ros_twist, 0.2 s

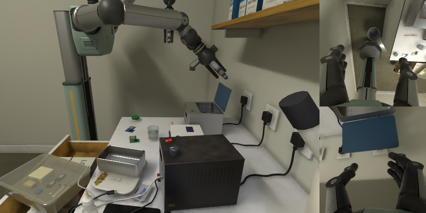R 760 -382 278, 70 -3 -71, 6 100 1, 73, tips 0 -46 145, 23 45 147, 0 45 147, -23 45 147. L 517 -26 430, 0 0 -100, 0 -100 0, 126, tips 0 76 145, 23 -74 147, 0 -74 147, -23 -74 147. Camera 481 -1253 427, -2 94 -34, 100 2 0

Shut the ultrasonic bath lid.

right_twist: {linear: {x: 0.148, y: 0.003, z: -0.031}, angular: {x: -0.04, y: -0.05, z: 0.18}}
right_gripper: {position: 0.074}
right_thumb: {thumb_x: 0.000, thumb_y: 0.000, thumb_z: 0.000}
right_index: {index_x: 0.000, index_y: 0.000, index_z: 0.000}
right_middle: {middle_x: 0.000, middle_y: 0.000, middle_z: 0.000}
right_ring: {ring_x: 0.000, ring_y: 0.000, ring_z: 0.000}
left_twist: {linear: {x: 0.000, y: 0.000, z: 0.000}, angular: {x: 0.00, y: 0.00, z: 0.00}}
left_gripper: {position: 0.126}
left_thumb: {thumb_x: 0.000, thumb_y: 0.000, thumb_z: 0.000}
left_index: {index_x: 0.000, index_y: 0.000, index_z: 0.000}
left_middle: {middle_x: 0.000, middle_y: 0.000, middle_z: 0.000}
left_ring: {ring_x: 0.000, ring_y: 0.000, ring_z: 0.000}
